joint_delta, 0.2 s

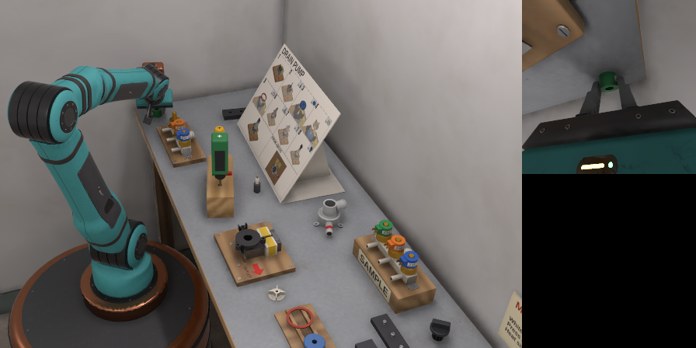R joints -26 -25 141 27 31 -42, 424 236 23, 41 46 -79, -75 66 0, 30. Camera -685 -1194 1112, 60 53 -60, 67 -74 2

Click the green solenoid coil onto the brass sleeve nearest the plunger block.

R503496491497515500470
